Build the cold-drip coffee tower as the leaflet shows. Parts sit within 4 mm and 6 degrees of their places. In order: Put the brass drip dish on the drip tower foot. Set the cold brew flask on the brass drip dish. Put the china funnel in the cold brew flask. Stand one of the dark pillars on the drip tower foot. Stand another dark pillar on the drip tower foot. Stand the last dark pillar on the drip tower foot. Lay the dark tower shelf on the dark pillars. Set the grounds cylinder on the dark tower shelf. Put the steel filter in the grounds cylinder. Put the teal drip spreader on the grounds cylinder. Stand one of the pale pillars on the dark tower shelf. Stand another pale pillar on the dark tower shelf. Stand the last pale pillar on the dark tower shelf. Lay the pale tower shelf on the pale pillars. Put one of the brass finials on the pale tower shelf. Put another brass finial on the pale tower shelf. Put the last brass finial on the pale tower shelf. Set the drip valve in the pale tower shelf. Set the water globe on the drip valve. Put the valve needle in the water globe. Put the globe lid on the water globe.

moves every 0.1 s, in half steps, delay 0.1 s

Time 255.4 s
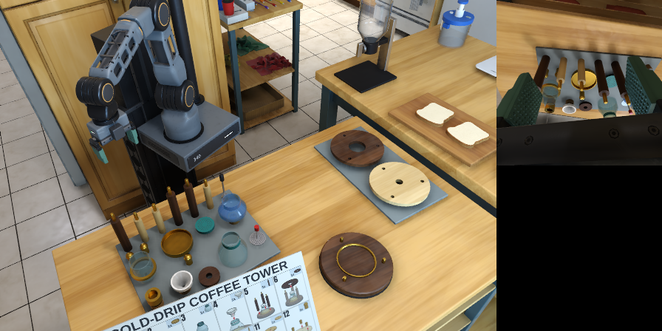C544 R394682463500600501566499575094e417617543

hold
R500496500
R500484500e500484500
R500466500e500466500
R500452500e500454500
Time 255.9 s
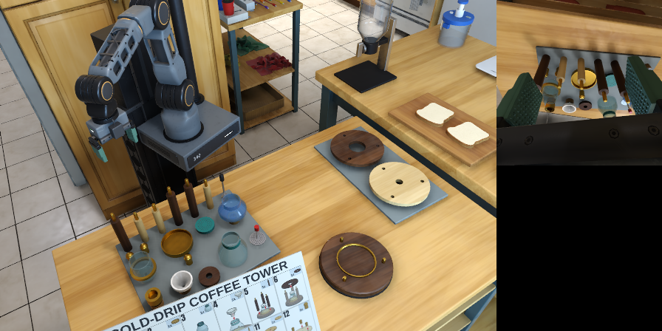C544 R394680463500600501566499575094e417616543

R500444500e501454502
R500446500e501456502
R500454500e500456500
R500460500e500456500
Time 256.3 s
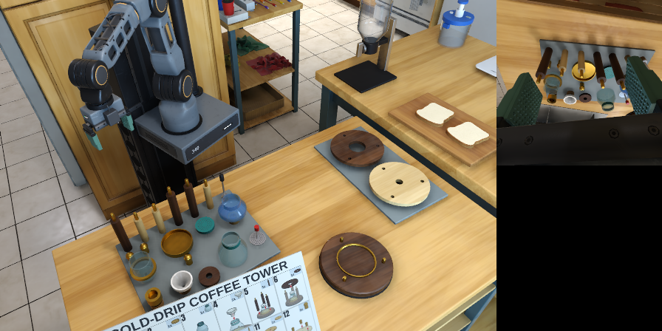C544 R394669463500600501566499575094e417606543

R500460500e500456500
R500458500e500456500
R500462500e500456500
R500472500e500460497
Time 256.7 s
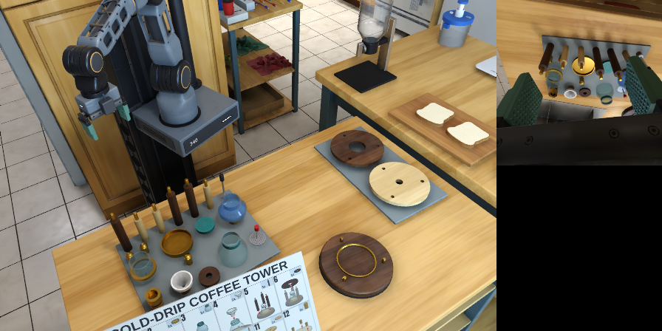C544 R394659463500600501566499575094e417597543

hold
hold
hold
hold
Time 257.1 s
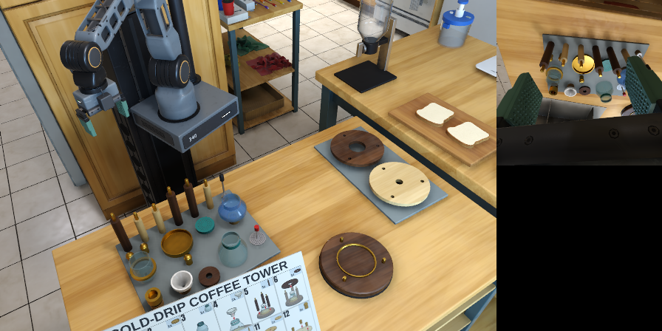C544 R394657463500600501566499575094e417592543

hold
B500500498
B503500489
B508500473
B513499454
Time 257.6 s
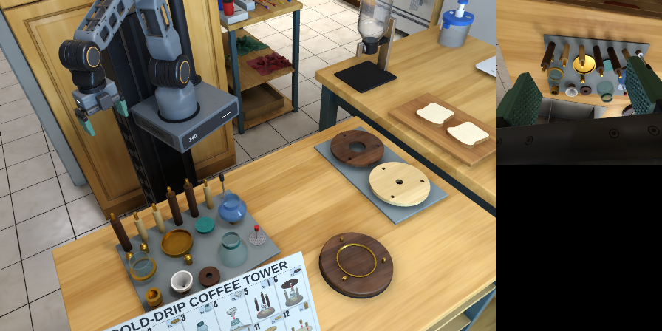C544 R393657463500600501568499574094e417592542

R500500497 B516499440
B518499433
B519499433
R500500500 B518499438
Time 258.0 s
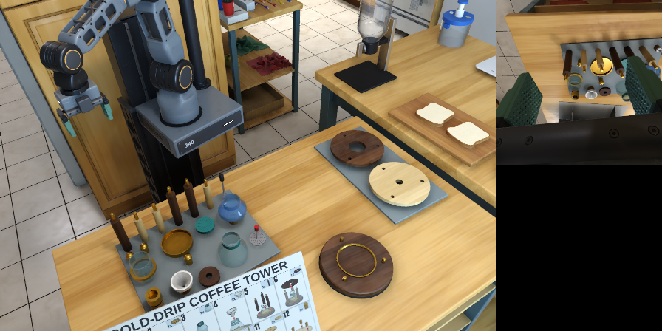C544 R383657462500600501578499563094e418592537

B514499450
B509500466
B504500485
R503500500
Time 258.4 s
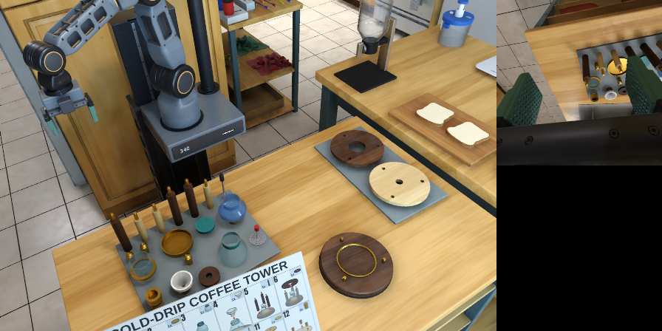C544 R372657463501600501587499550094e419592531

hold
hold
hold
hold
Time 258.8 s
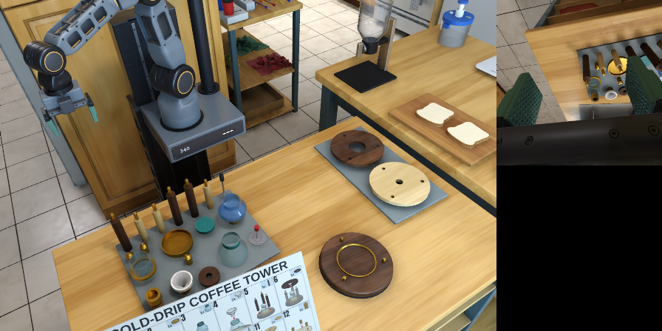C544 R372657463501600501587499550094e419592531

R503484497500498500500
R511470491501494502500
R526474476502484506500
R541490461505474509500
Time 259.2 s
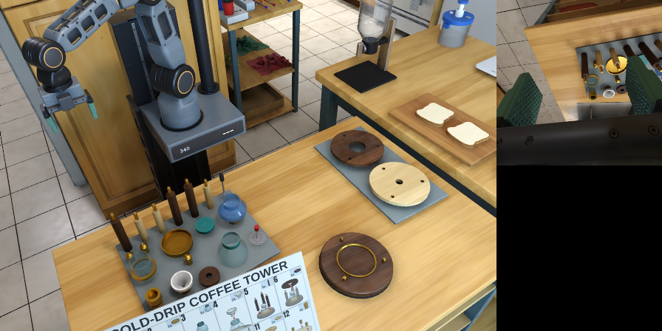C544 R373654462500600501586499552094e419592531

R550502451506466513500
R553506448506464513500
R556508449505464512500
R558508447505464512500
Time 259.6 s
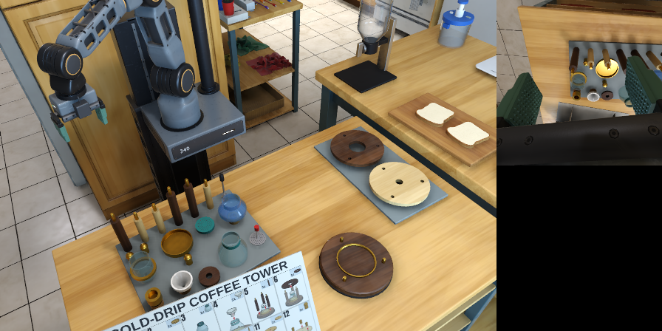C544 R384653452490599504570504572094e420592528

R555508447506464513500
R555506447506464513500
R555506447506464511500
R555506447506464511500
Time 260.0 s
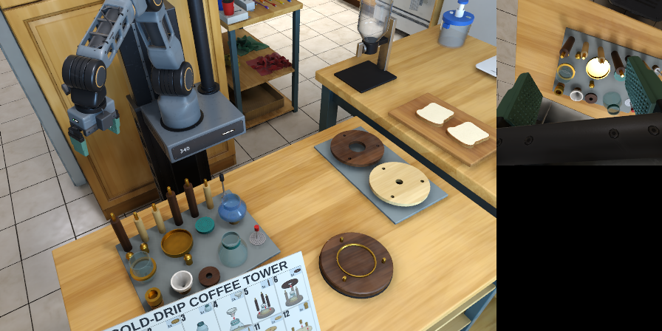C544 R395655441480598504548506587094e421594522

R555506447505464512500
R555506447505464512500
R556506449505466512500
R553508448506466513500
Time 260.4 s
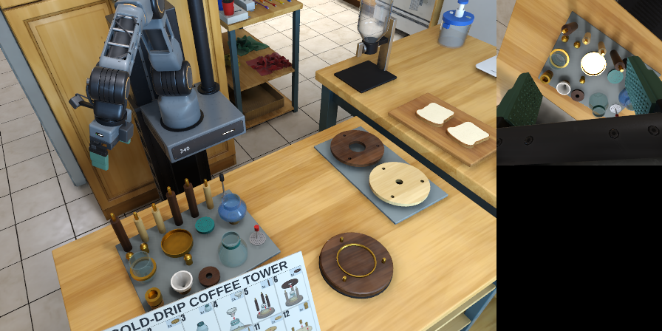C544 R407656430471596502524505597094e423596513

R553508448506464513500
R552506450505464512500
R552506450503464513500
R550506451503464513500
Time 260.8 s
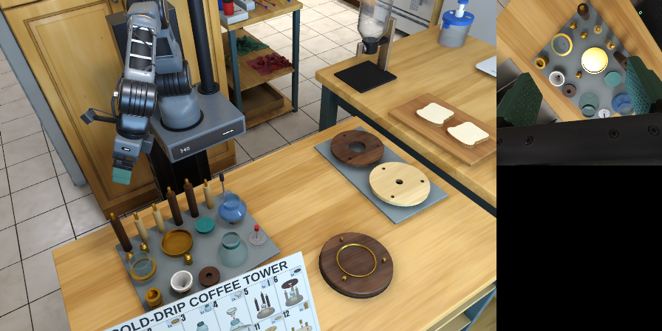C544 R416657420463593498501503600094e427600505

R549506452502464512500
R547506453500464513500
R546504455500464513500
R547504453500464513500
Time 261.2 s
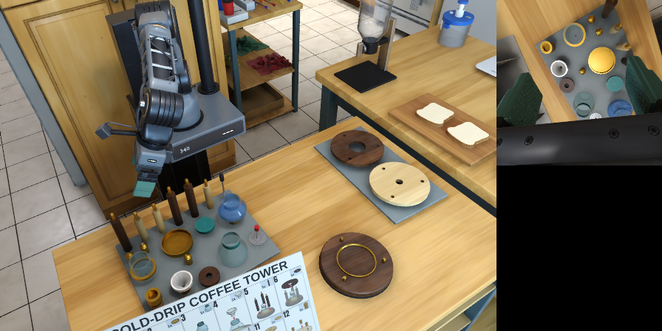C544 R428659409455589488472499596094e432604498

R546504455499464514500
R542506457499464514500
R542504457497464513500
R542504457497464513500
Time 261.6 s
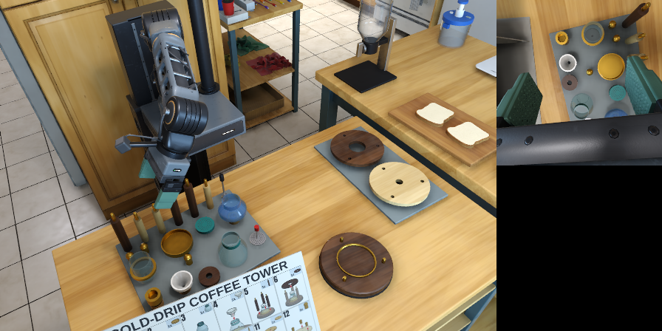C544 R436659401452585477451496587094e437608493

R542504457497464513500
R544502459497464513500
R542504457497462513500
R542504457497462513500
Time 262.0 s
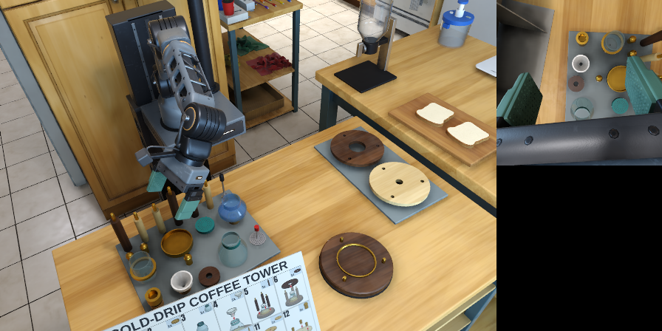C544 R445660392452580464431492572094e441612490

R545504457499464514500
R544504459499464514500
R544504459497464513500
R544502459497464513500
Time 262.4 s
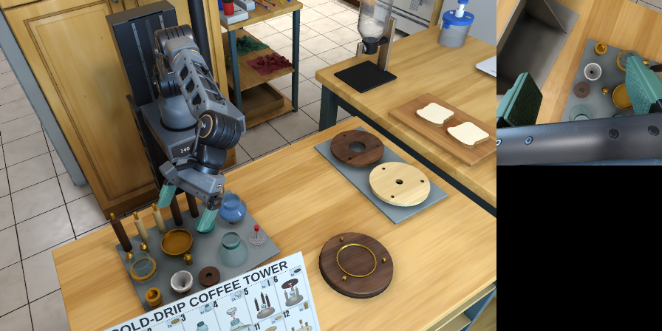C544 R455661382457574449414484548094e445616486

R545504457497464513500
R545504457497464513500
R545504457497464513500
R545504460497464513500
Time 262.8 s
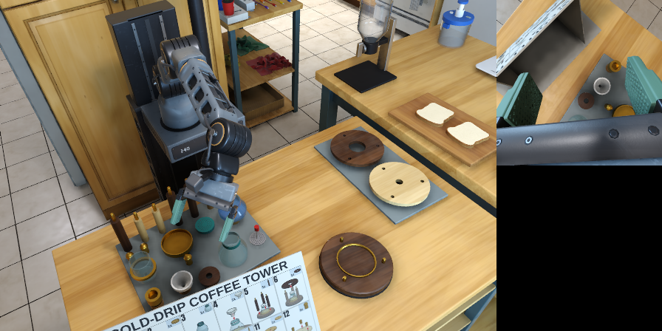C544 R464662373465570438406476526094e448621482

R547504459499464514500
R547504459499464514500
R544504459499464511500
R539504463498466510500
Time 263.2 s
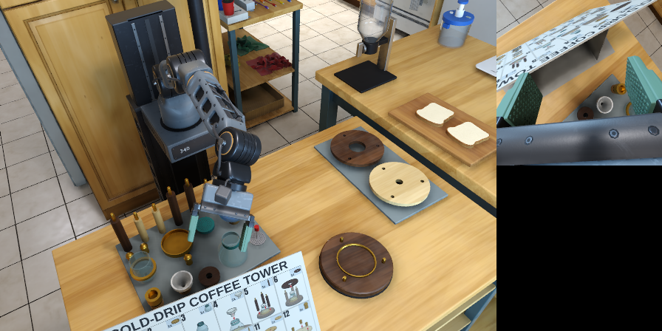C544 R474663365476567430406467501094e452629478

R533502470498472510500
R525502480498480507500
R514502489
hold
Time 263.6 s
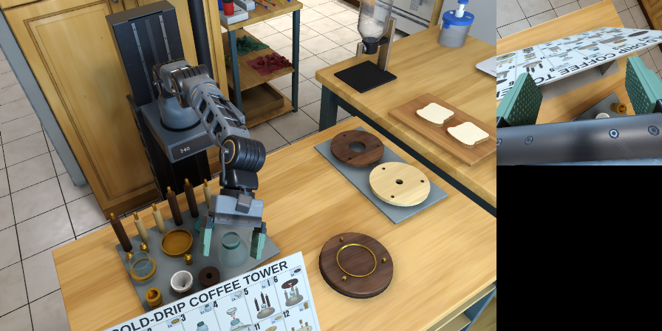C544 R480664359485565426409461485094e453638473

R499500498500500500500
hold
R500500500
R500496500
